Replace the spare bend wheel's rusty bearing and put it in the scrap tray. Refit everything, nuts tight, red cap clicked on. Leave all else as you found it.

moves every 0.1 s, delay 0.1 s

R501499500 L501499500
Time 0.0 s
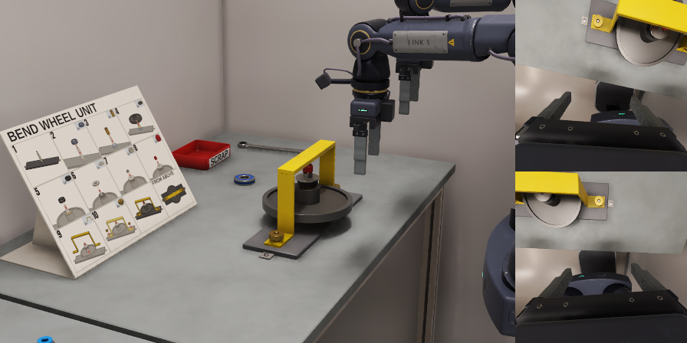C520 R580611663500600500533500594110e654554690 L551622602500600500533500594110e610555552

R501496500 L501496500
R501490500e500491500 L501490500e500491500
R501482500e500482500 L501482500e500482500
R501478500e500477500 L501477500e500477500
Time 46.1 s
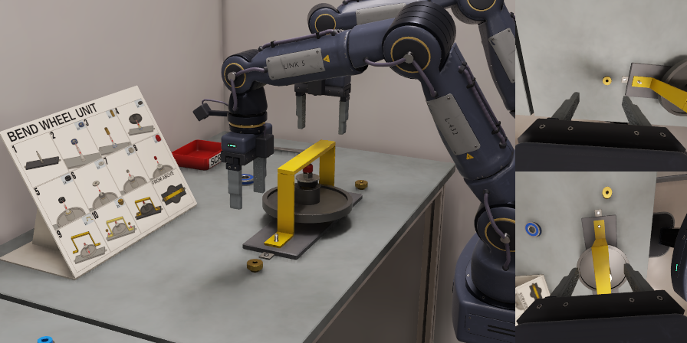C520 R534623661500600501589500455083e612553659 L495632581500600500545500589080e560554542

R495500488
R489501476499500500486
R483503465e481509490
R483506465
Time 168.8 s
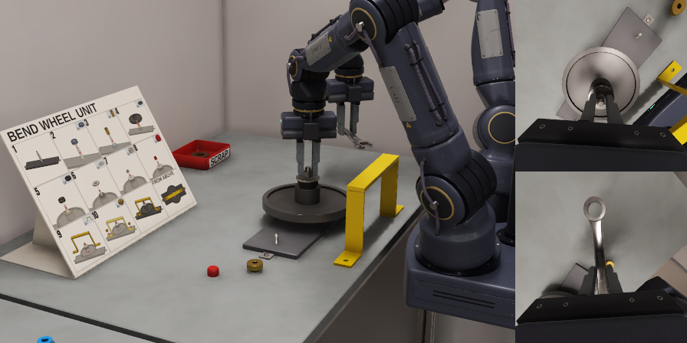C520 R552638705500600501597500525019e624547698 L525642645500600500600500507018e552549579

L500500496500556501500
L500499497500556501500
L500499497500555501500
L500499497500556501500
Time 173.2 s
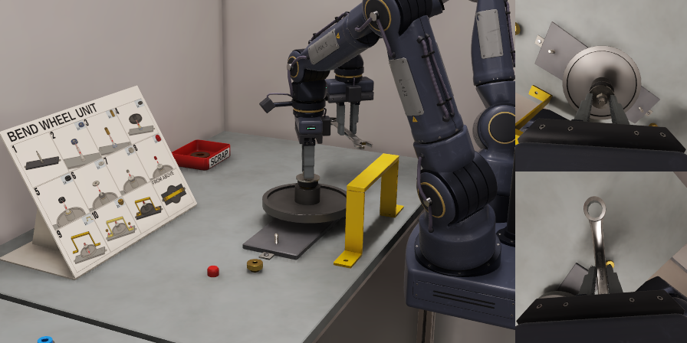C520 R552638705500600501597500525019e623547698 L525642644500600499487501599031e558546584

L501500499500445500500
L501500499500446500500
L501500500500448500500
L501499499500468500500
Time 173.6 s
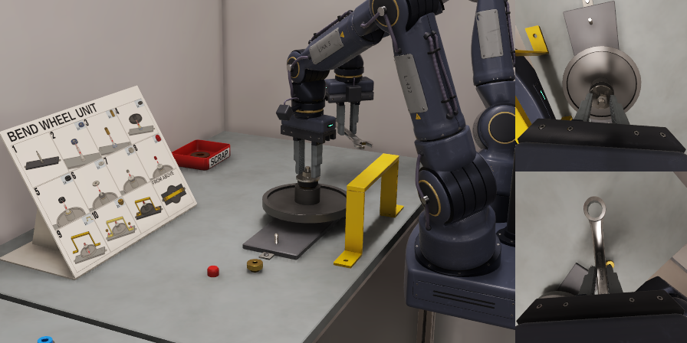C520 R552638705500600501597500525019e623547698 L525642644501600500419501559031e561545586

L500499499500488501500
hold
L501500500500500500478
hold
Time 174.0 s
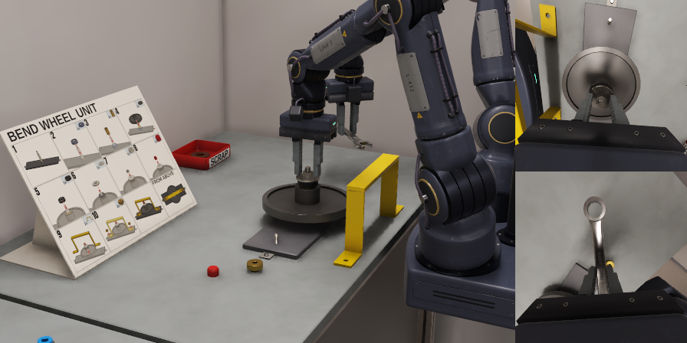C520 R552638705500600501597500525019e623547698 L525642644500600500409500542031e563545587

L501499499
hold
hold
hold
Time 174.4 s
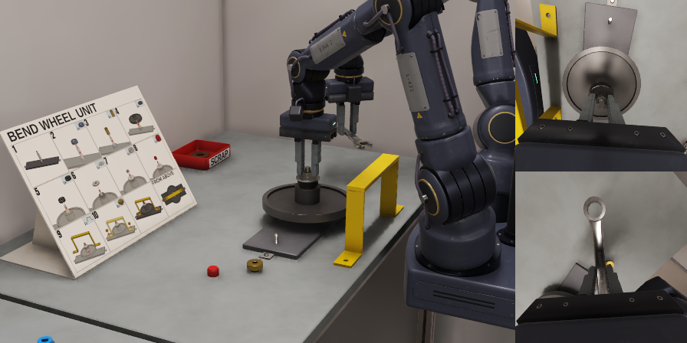C520 R552638705500600501597500525019e623547698 L525642644501600500409501542021e563545587

hold
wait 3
L501500499500523500500
L501500499500545500500
L501500499500556500500
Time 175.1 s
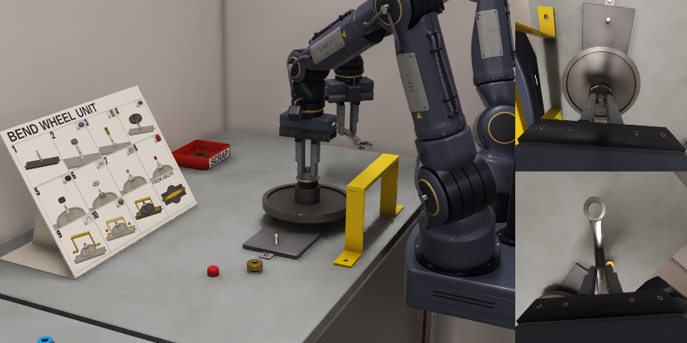C520 R552638705500600501597500525019e623547698 L525642644500600500415500552018e562545587

L501500499500555500500
L502500499500555500500
L502500499500554500500
L502500498500554500500
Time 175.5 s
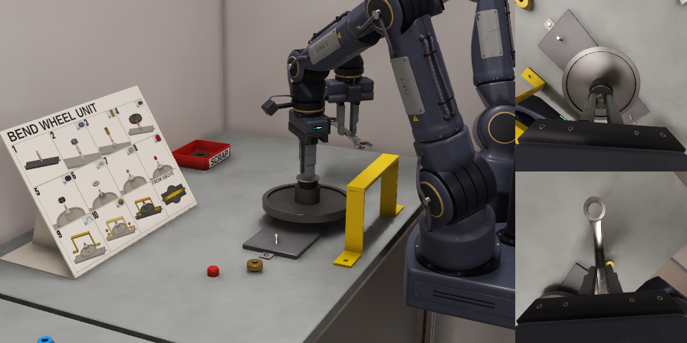C520 R552638705500600501597500525019e624547698 L525642644500600500480500598018e559546584

L502500498500555500500
L502500498500555500500
L502500498499554500500
L502500498499556500500
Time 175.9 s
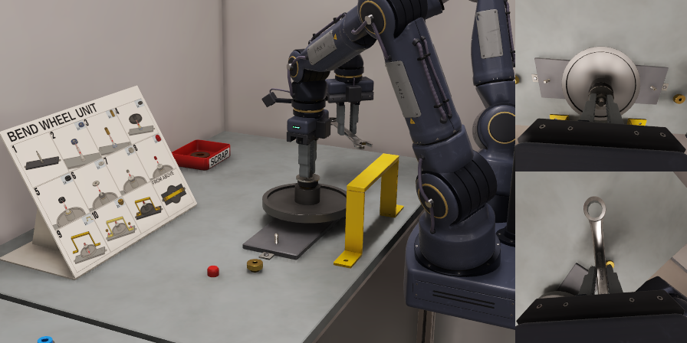C520 R552638705500600501597500525019e624547698 L525642645500600500555500583018e556547582

L502500498499555500500
L501500498499555500500
L501500497499555500500
L501500497500555500500
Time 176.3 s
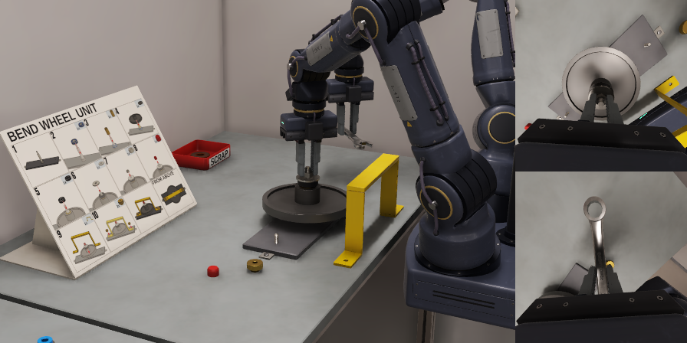C520 R552638705500600501597500525019e624547698 L525643645499600500599501517018e553548580

L501500497500556500500
L501500497499556500500
L501500498499554500500
L500500498500555500500
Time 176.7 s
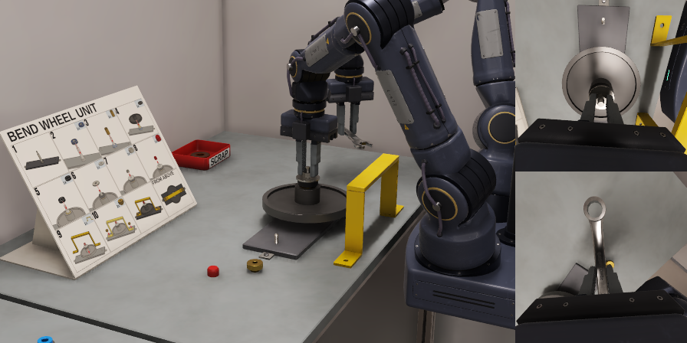C520 R552638705500600501597500525019e624547698 L526643645500600500581501441018e550550578

L500500498500556500500
L500500498500555501500
L500500498500556501500
L500499498500555500500
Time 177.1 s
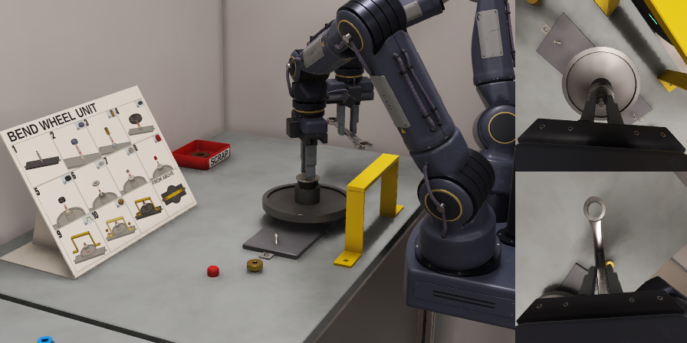C520 R552638705500600501597500525019e624547698 L526643644500600500513500401018e546552576

L500499498500555500500
L500499498500555500500
L500499498500551500513
L500499499500532500500
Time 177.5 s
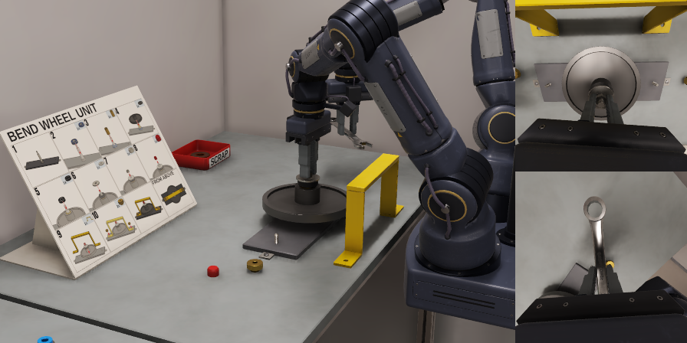C520 R552638705500600501597500525019e624547698 L526643644500600500437500422018e542554573

L500499499500512500500
hold
hold
hold
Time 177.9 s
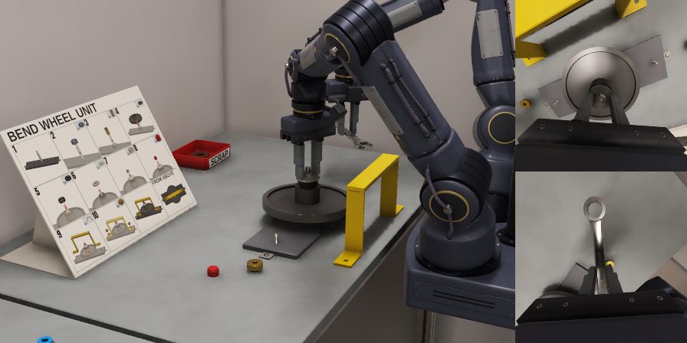C520 R552638705500600501597500525019e624547698 L525643644500600500418500443031e541555573

L501500499500478500500
L501500499500455500500
L501499500500446500500
L501499500500445500500
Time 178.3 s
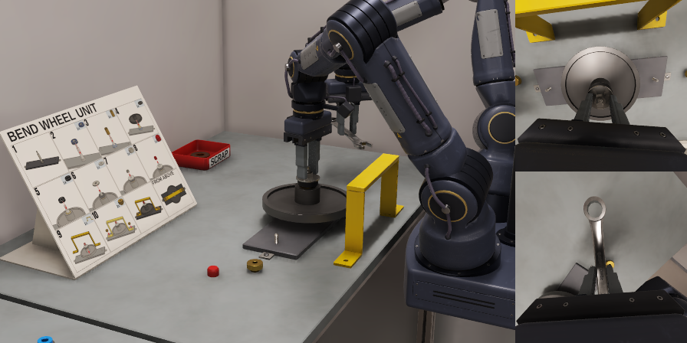C520 R552638705500600501597500525019e623547698 L525643644500600500447500415031e542554573

L501499500500445501500
L501499500500444501500
L501499500500444500500
L501500499500444500500
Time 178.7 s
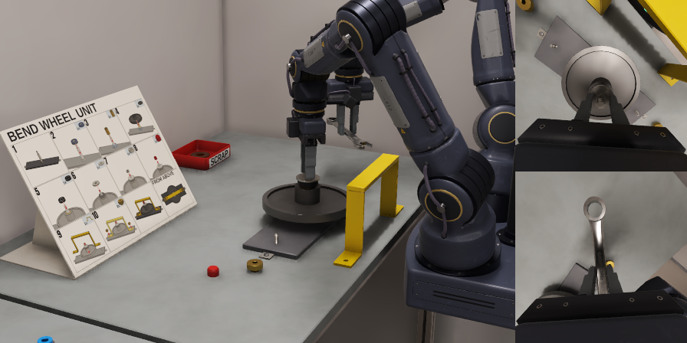C520 R552638705500600501597500525019e623547698 L525643644499600500515500401031e546552576

L501500499500446500500
L501499499500445500500
L500499500500445500500
L500499500500445500500
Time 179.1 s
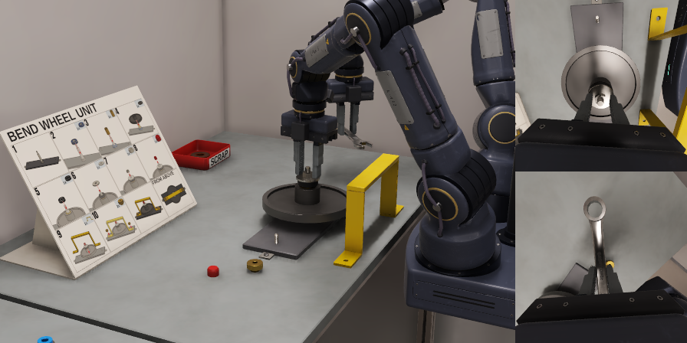C520 R552638705500600501597500525019e623547698 L526643644500600500582500443031e550550578

L501500499500446500500
L501499499500446500500
L501499499500445500500
L500499499500445500500
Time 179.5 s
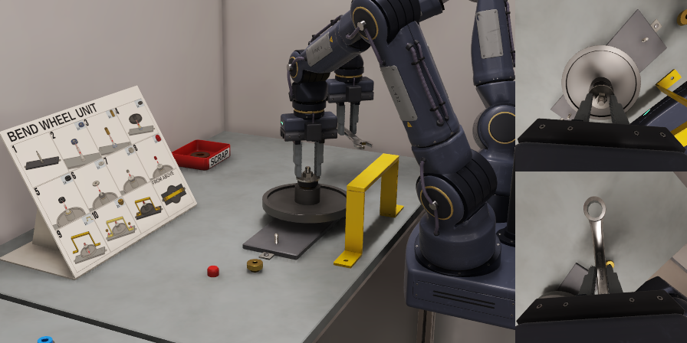C520 R552638705500600501597500525019e623547698 L525643644500600500596500528031e553548580

L501500499500444500500
L501500499500445500500
L501500499500445500500
L501499500500445500500
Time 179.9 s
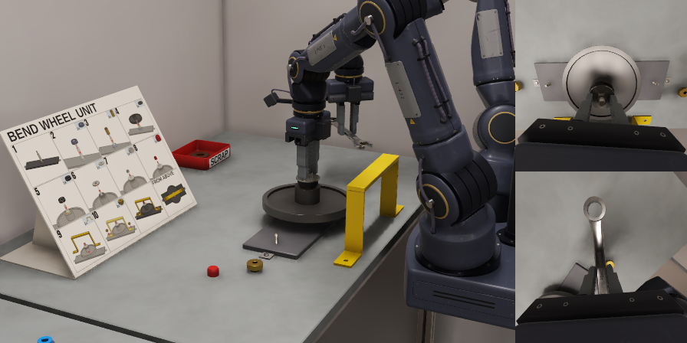C520 R552638705500600501597500525019e623547698 L525643644500600500546500589031e556547582

L501499500500444500500
L501499499500444500500
L501500499500445500500
L501500499500446500500
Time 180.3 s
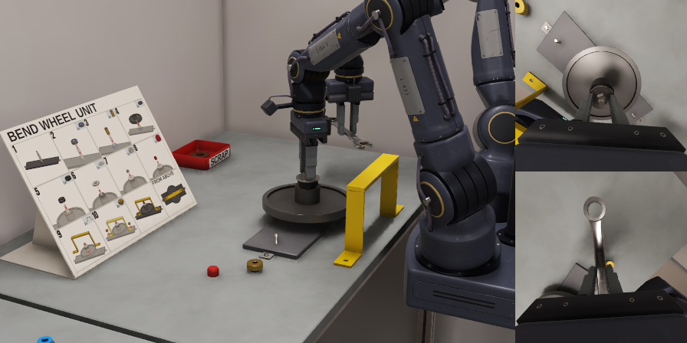C520 R552638705500600501597500525019e623547698 L525643644500600500467500594031e559546585

L501499500500445500500
L501499500500449500500
L500499499500467500500
L500500499500488500500
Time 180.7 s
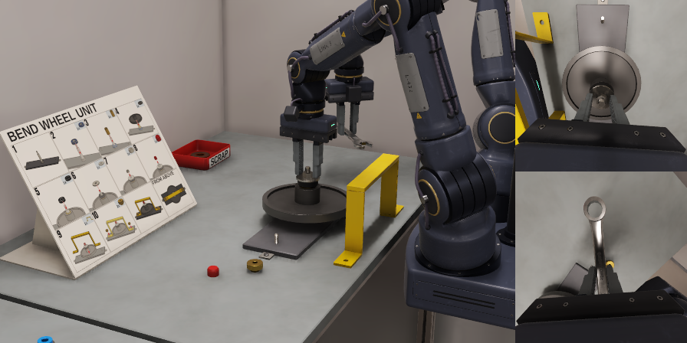C520 R552638705500600501597500525019e623547698 L526643644501600500412501547031e562545587

hold
L501500500500500500478
L501499499
L501499499
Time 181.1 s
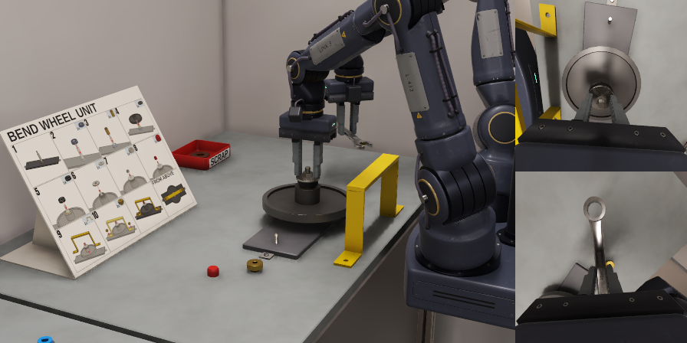C520 R552638705500600501597500525019e623547698 L525643644501600500409501542031e563545588

hold
hold
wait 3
L501500499500523500500
L501500499500546500500
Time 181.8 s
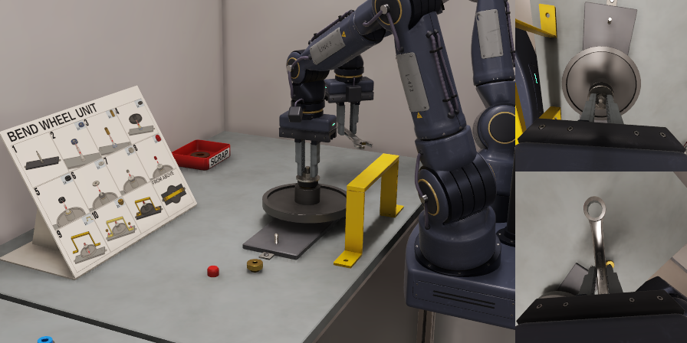C520 R552638705500600501597500525019e623547698 L525643644501600500409501542018e563545588

L501499499500556500500
L501499499500557500500
L502499499500556500500
L502499499500557500500
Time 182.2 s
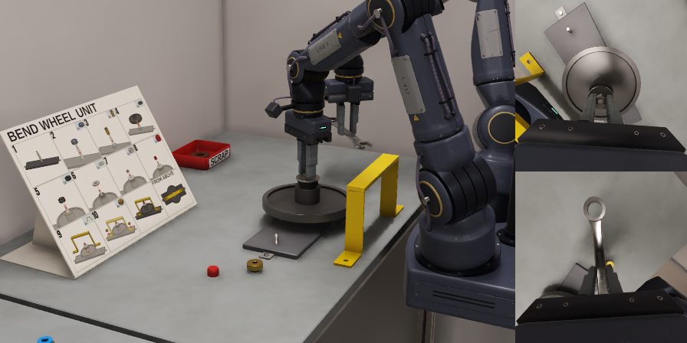C520 R552638705500600501597500525019e623547698 L525643644500600499461501592018e559546585

L502499498500556500500
L502499498500556500500
L502499498500557500500
L502499498500556499500
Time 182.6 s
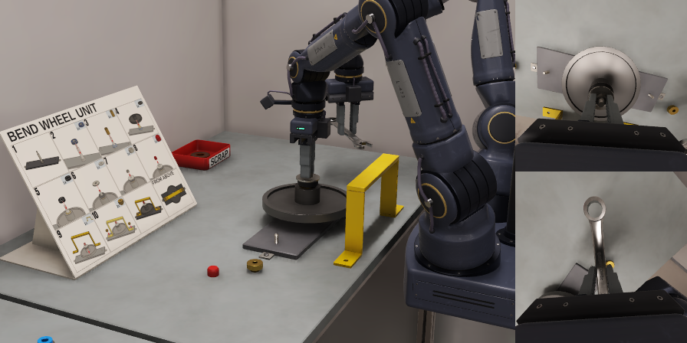C520 R552638705500600501597500525019e624547698 L525643645500600500542501591018e556547583

L502499498500556499500
L501499498500556500500
L501499498500557500500
L501499497500557500500
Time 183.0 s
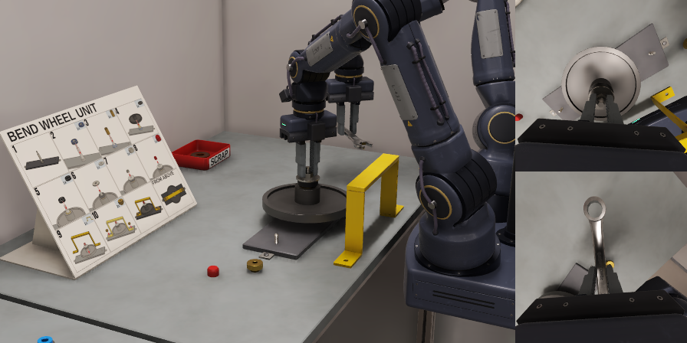C520 R552638705500600501597500525019e624547698 L525643645500600500595500532018e553548580

L501499497500556500500
L501499497499556500500
L501499497499556500500
L501499497500557500500
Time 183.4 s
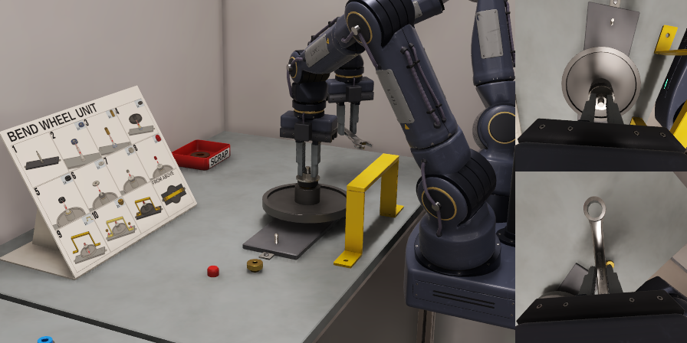C520 R552638705500600501597500525019e624547698 L526643645500600500588500452018e550550578

L500498497500557501500
L500498498500552501500
L500498498500534500500
L500498498500514500500
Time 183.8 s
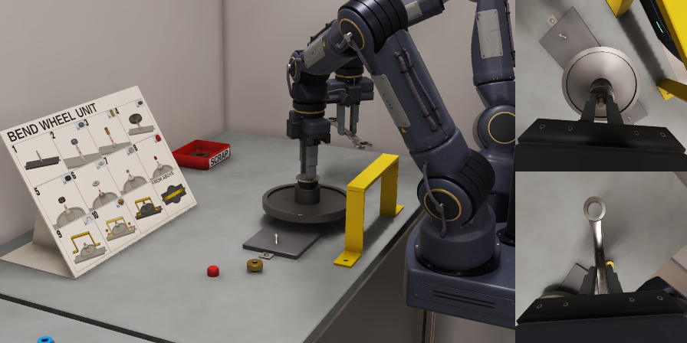C520 R552638705500600501597500525019e624547698 L526643644500600501528501404018e547551576

hold
hold
hold
L501498498500502501524
hold
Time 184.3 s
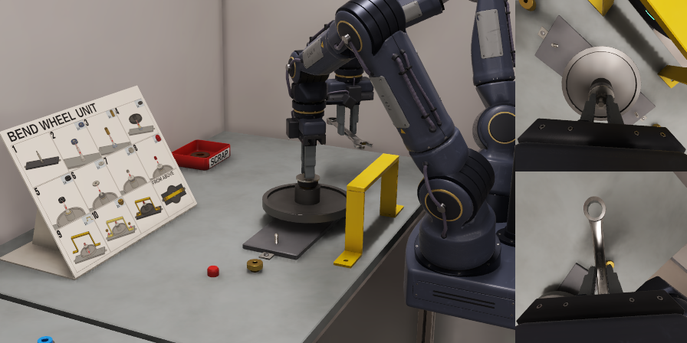C520 R552638705500600501597500525019e624547698 L526643644500600501517500401019e546552576

hold
hold
hold
hold
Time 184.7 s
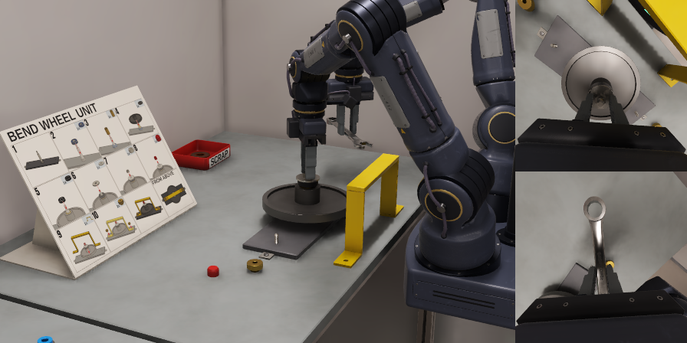C520 R552638705500600501597500525019e624547698 L526643644499600501515501401037e546552575

L500500500
hold
R495499495 L501493500
R484498488500498500500 L501480499
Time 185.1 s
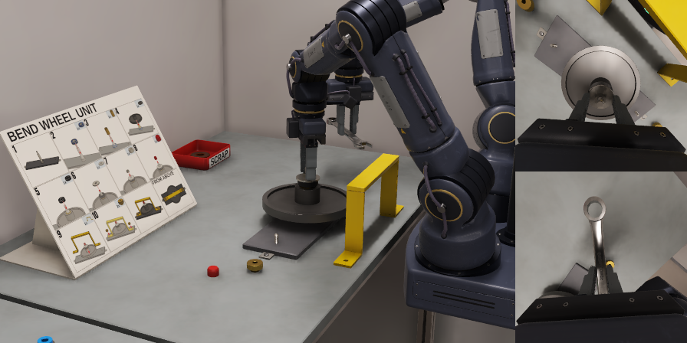C520 R552638705500600501597500525019e623547698 L525643644499600500515500401043e546552575

R473497480500496500500 L498473496500496500500
R464497474500494500500 L494476490500490500500
R459497470500493500500 L487489482500480500515
R458497469500493501500 L480504472500468500500
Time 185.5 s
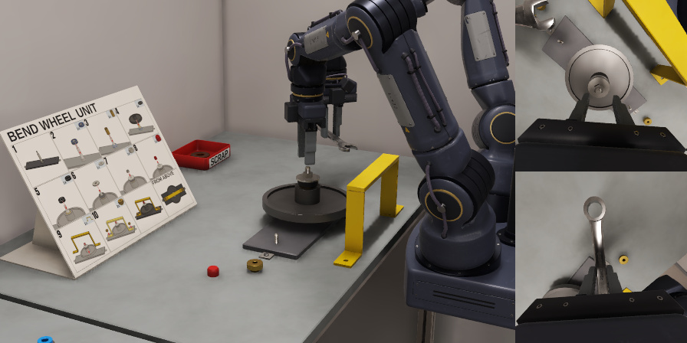C520 R539637696501600501595499532019e614548697 L524633642499600501525501403043e550550572

R459497469500494501500 L476514465500461500500
R458497469500494501500 L474517461500457500500
R457497469499493500500 L472517461500456500500
R458498470499493500500 L473517462500457500500
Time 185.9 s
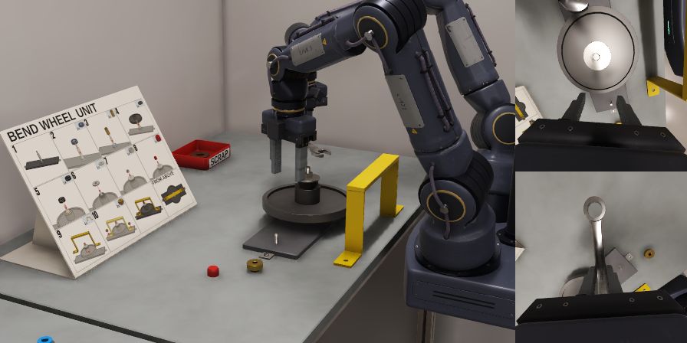C520 R521637683500600501592500540019e597553693 L513639627499600500574501433058e553549567

R464501474500495501500 L473517462500457500500
R474506481500496501500 L473517462499457500500
R486511489 L474516463499457500500
R495515496 L474517463500457500500
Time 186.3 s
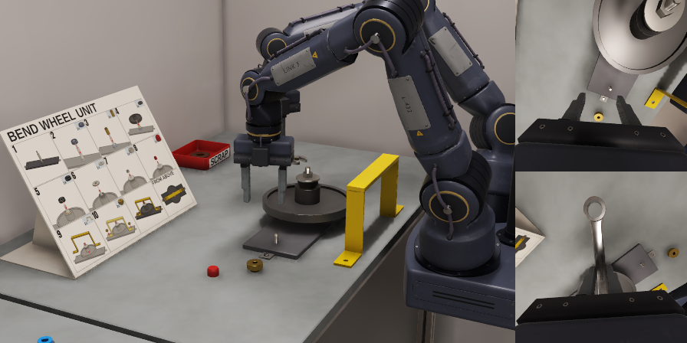C520 R508638674500600500589499546019e583560687 L502646613500600500598500482058e552550565

R500513500 L473517462500457501500
L473517462499457501500
L473517463499457500500
L474516463500457500500
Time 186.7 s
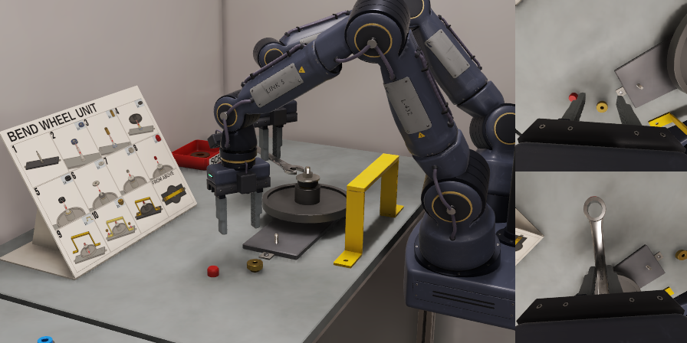C520 R506643673500600500588500547019e580562686 L489654595500600499586500551058e548552565

L476515465500461501500
L481512472500468501500
L488507483500479500500
L495503492
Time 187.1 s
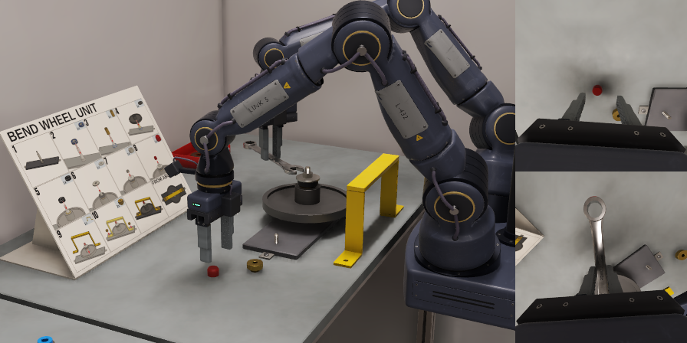C520 R506643673500600500588500547019e581562686 L480660583500600500553500585058e542556565

hold
hold
hold
hold
L501499500
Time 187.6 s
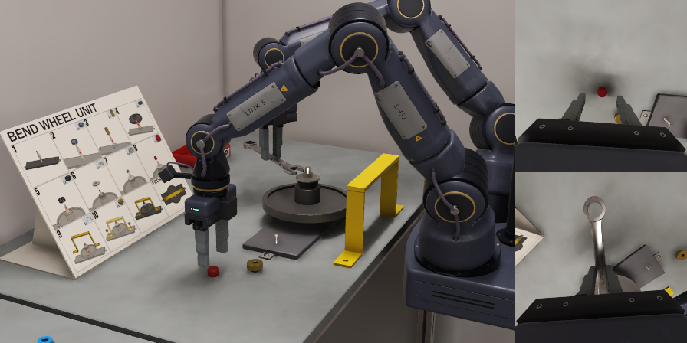C520 R506643673500600500588500547019e581561686 L478661581501600500545500589058e540557566

hold
R502499501
R502499502
hold
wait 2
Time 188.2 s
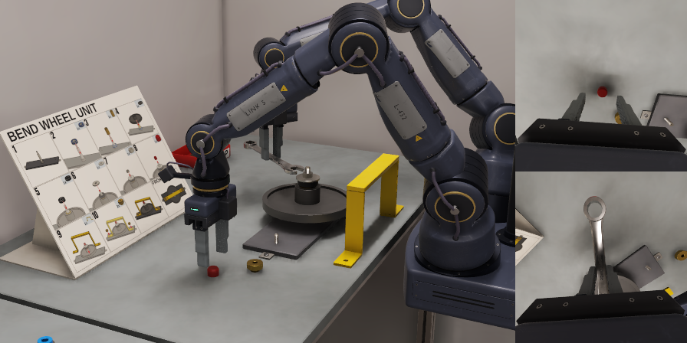C520 R506643673500600500588500547019e581561687 L478661581501600500545500589058e540557566

R505499496500499500500 L501509502500499501500
R509499492 L501519504
R509499491 L502520503
R508498492e504498501 L502514501500500500460
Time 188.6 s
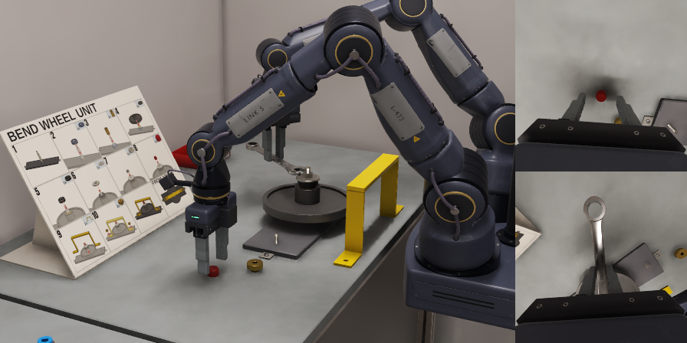C520 R508643671500600500588500548019e582561686 L478666582500600500545500589058e538558566

R508498494e503498502 L502506500500500501460
R508499494500499500500 L501501500500500501460
L501498500500500500460
R503499500 L501499500500500500472
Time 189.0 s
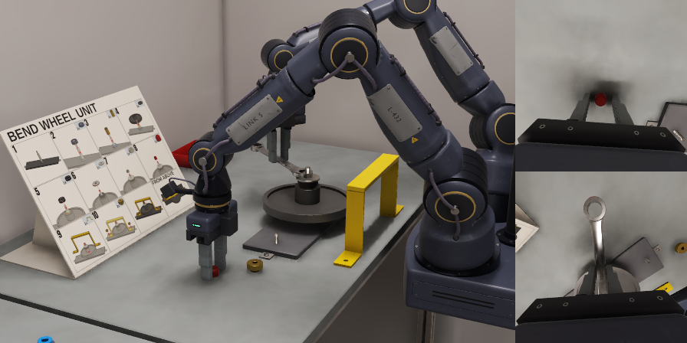C520 R511643668500600500588500548019e583559686 L478669582499600500545500589033e537559567

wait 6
L501499501
hold
hold
hold
R504499499
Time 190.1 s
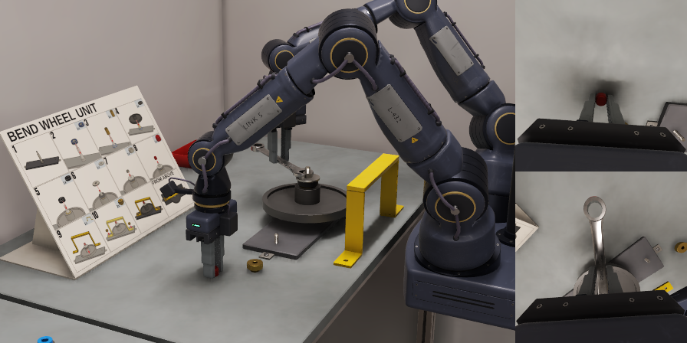C520 R511643668500600500588500547019e584559686 L478669582499600500545500589021e537559567

R506499497
R508499496500501500500
R509498498500503500500
R510498501500507500500
